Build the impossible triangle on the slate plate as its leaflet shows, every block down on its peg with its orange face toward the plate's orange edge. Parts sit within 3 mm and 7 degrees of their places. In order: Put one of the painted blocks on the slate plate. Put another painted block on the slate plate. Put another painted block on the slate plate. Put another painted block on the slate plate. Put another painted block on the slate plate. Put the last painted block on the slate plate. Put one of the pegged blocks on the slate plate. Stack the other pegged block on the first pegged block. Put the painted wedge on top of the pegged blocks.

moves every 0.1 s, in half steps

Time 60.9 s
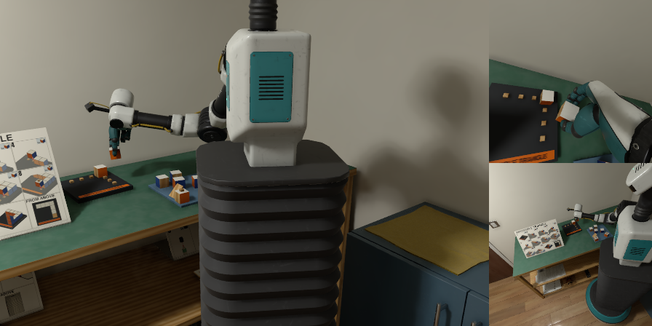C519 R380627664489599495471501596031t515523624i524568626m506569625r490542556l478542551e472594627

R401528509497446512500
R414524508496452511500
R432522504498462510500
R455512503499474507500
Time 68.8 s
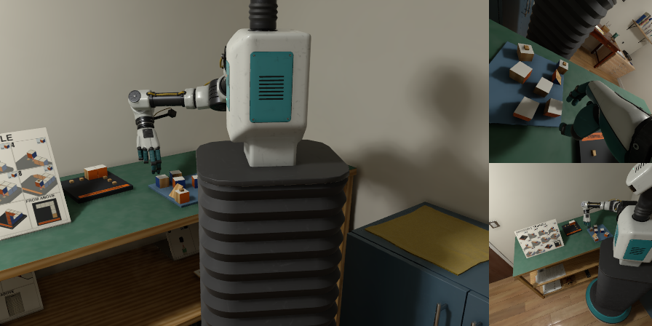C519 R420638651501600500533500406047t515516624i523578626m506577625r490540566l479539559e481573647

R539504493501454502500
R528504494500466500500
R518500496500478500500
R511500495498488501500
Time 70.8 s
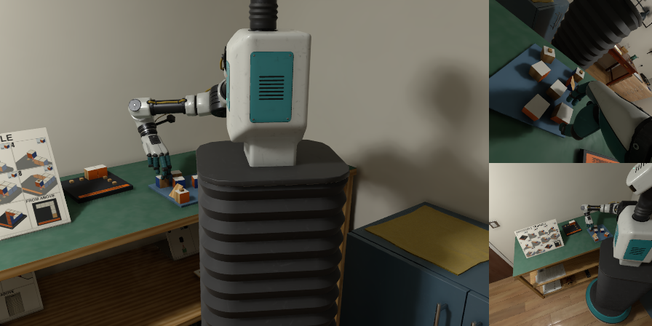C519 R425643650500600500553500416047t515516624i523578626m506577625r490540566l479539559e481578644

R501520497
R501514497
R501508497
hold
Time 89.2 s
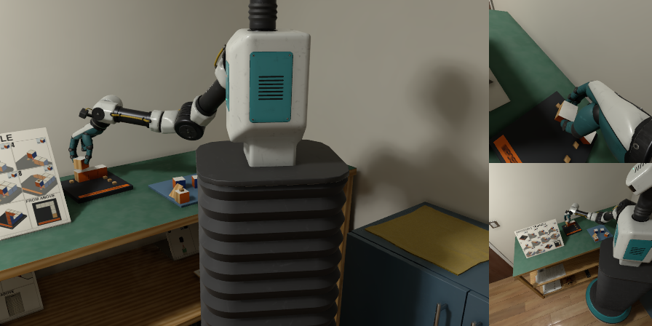C519 R353633654490598480414502552031t515523624i524569626m506569625r490542556l478542551e456589622

R453506497505558502500
R461502496505548502500
R472500495504534500500
R483500497503522501500
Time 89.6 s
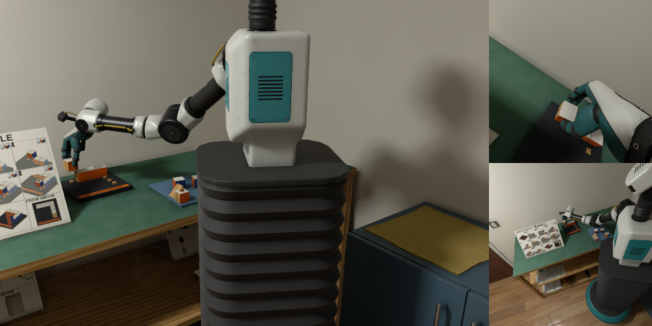C519 R345634653484598486433500575031t515523624i524569626m506569625r490542556l478542551e445589611

R494498496503512501500
R498496496
R501496497502502499500
hold
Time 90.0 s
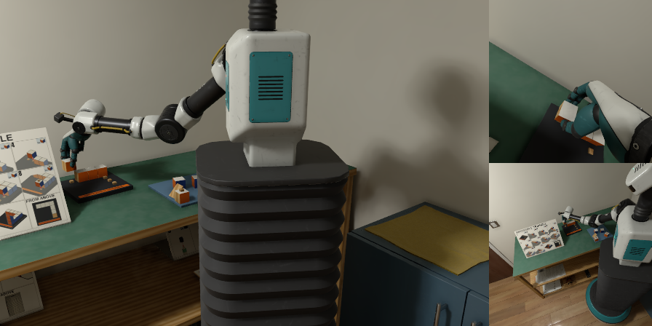C519 R344634653484598487436499577031t515523624i524569626m506569625r490542556l478542551e443588609

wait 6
R504494498
hold
hold
R504494498
hold
R504496498
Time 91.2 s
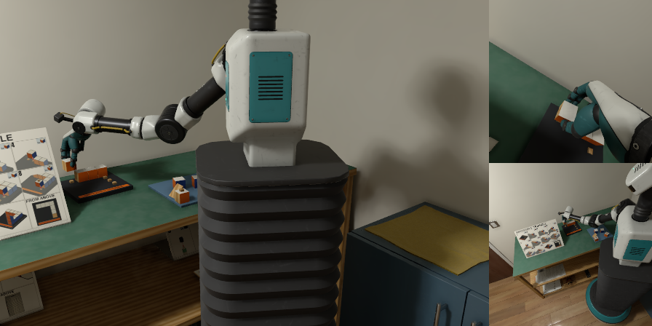C519 R345634653484598487436499577031t515523624i524569626m506569625r490542556l478542551e443588609

R504502498498502501500
R502512499496504502500
R502520499496504502500
R502526499
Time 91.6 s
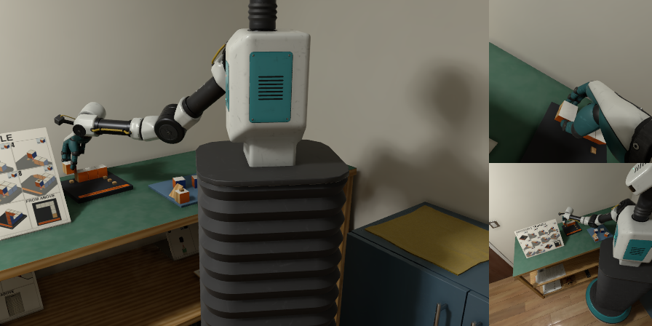C519 R344637654483597486438500578031t515523624i524569626m506569625r490542556l478542551e443588609

R504526500
R506524499
R506520499
R504514498
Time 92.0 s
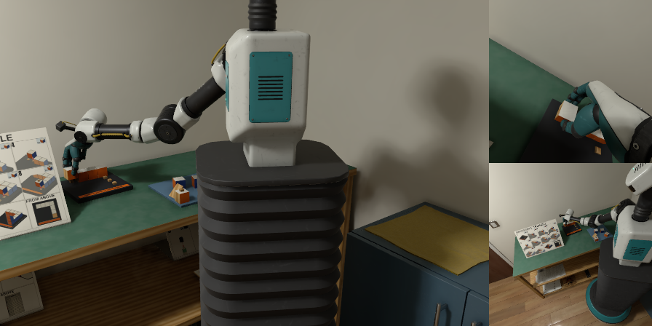C519 R345643654483597486438501578031t515523624i524569626m506569625r490542556l478542551e442588608

R504510498
R504506498t503518496m499492498r499501499
R504508498
R504506498
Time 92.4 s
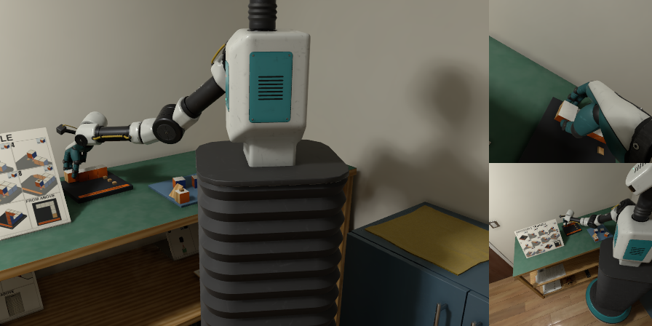C519 R345645654483597486438500578031t515523624i524569626m506569625r490543556l478542551e442588607

R504506498
R504506498
R503504497
hold
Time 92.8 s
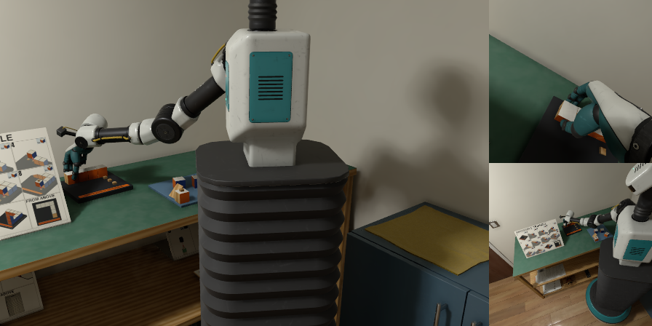C519 R345646654483597486438500578031t516523624i524569626m506569625r489543556l478542551e441587607

hold
Rt501514497i500492498m500494498
Rt500505499i500497499m500498499
Rt500499500i500501500m500501500
Rt500497500i499503500m500503500
Rt500495500i499505500m500505500
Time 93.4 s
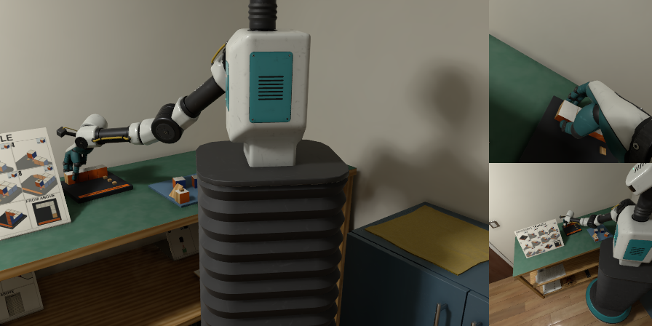C519 R345647654483598486438500578036t516521624i523572626m506572625r489543556l478542551e441587606

Rt500493500i500509500m500508500r500498504l501498503
Rt500495500i500506500m500506500r500499504l500499503
Rt500498500i500503500m500503500r500498507l501498506
R504492498r500500504l500499503
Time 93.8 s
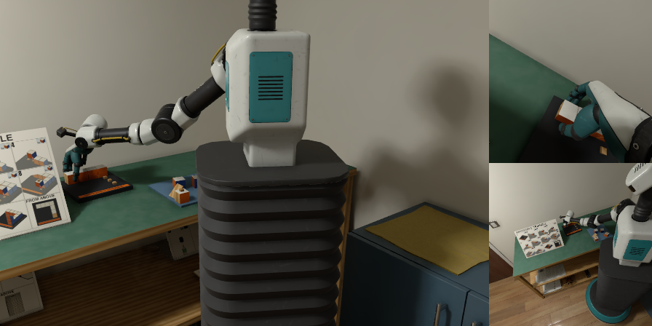C519 R345647654483597486438501578048t515515624i523578626m506578625r490541561l478540556e441587606

R504482498i500499500r500500504l500500503
R504466500r500500502l500500502
R513446499502500499500r500500502l501499502
R525436497503498497500r500500502l501500501
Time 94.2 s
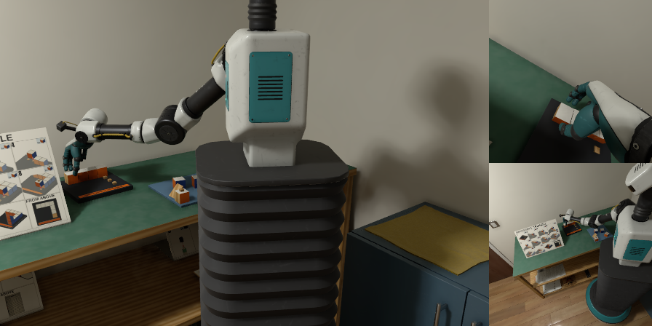C519 R346640654483598487438500578047t515516624i523577626m506578625r490541564l478539559e443589608

R552444490508496490500m501499500r500500501l501500501
R579458484512494483500r500499501
R595476472516496477500
R598486465519496474500
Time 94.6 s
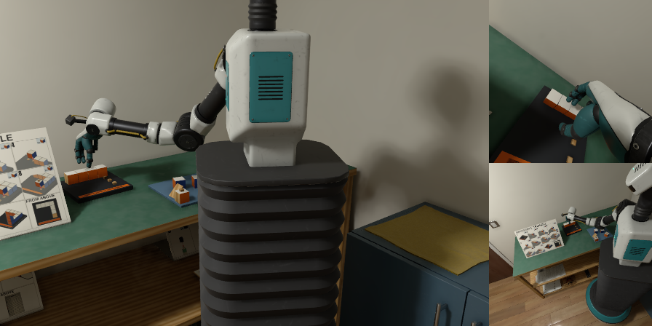C519 R361633651494600495436500577047t515516624i523577626m507577625r490540566l479539559e456596613

R596494455520496471500
R593500449522498470500
R591500448522500470500
R585504451520500471500
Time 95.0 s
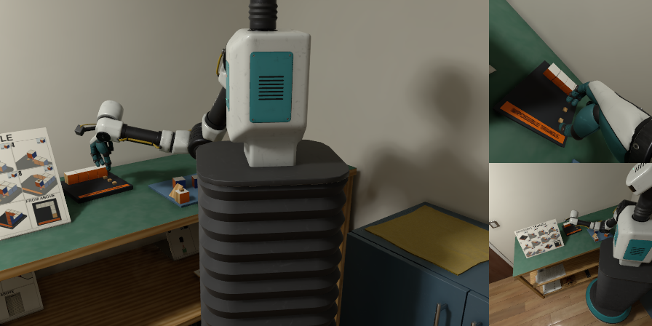C519 R379633643512599510435501576046t515516624i523577626m507577625r490540566l479539559e467603611

R572502456517500475500
R555502466513500481500
R530500480
R514498492502500495500
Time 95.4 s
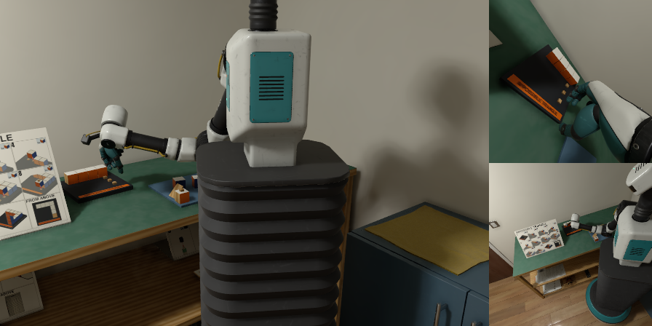C519 R389634638522596517435501576046t515516624i523577626m507577625r490540566l479539559e472607605

hold
hold
R499498498
B499500496
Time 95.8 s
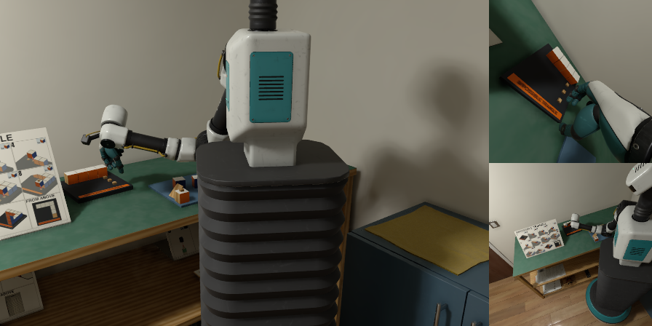C519 R389634638523596517435502576046t515516624i523577626m507577625r490540566l479539559e471607605

B496500482
B492499463
B489499447
B486499438
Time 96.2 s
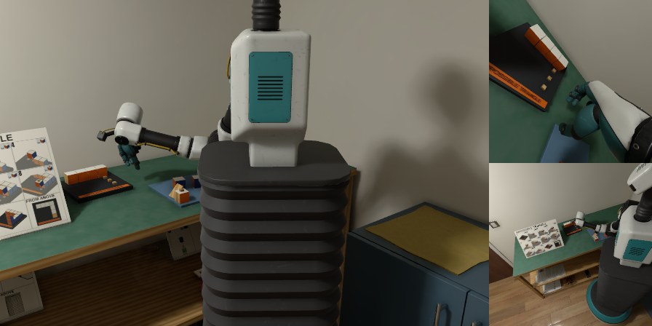C519 R405634651525596514444502583046t515516624i523577626m507577625r490540566l479539559e481607608

B486500438
B488500445
B491500457
B495499477
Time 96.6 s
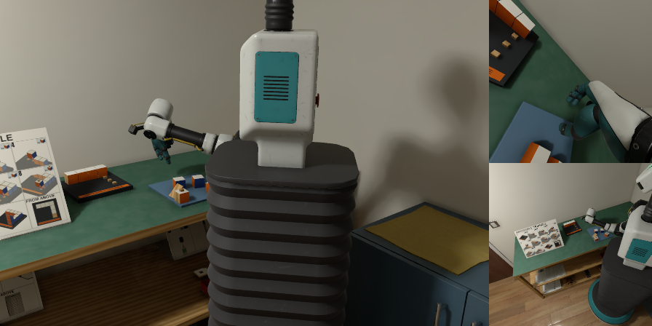C519 R429634664526596510457502590046t515516624i523577626m507577625r490540566l479539559e498608611

hold
hold
hold
hold
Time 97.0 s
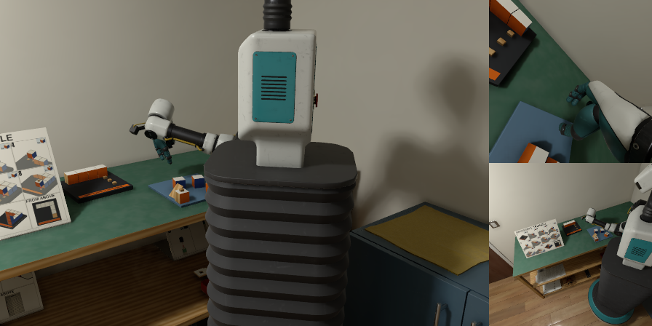C519 R428634664526596510457502590046t515516624i523577626m507577625r490540566l479539559e500607611

hold
R516498491501502497500
R529500482502502495500
R550504471505504491500
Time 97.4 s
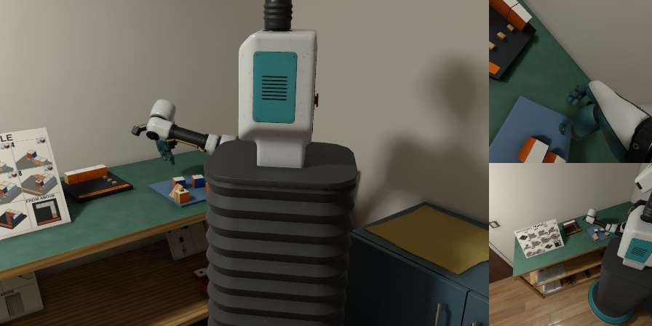C519 R432634663529595511458502591046t515516624i523577626m507577625r490540566l479539559e501608611

R566506461508506488500
R582510452509508485500
R589510449510508482500
R584512453508506483500
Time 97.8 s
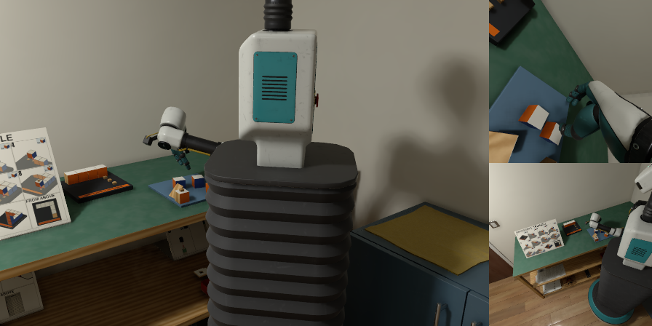C519 R448636654538591515462500593046t515516624i523577626m507577625r490540566l479539559e512612605

R569514462507506486500
R544512476505504491500
R526508484502504495500
R511502491
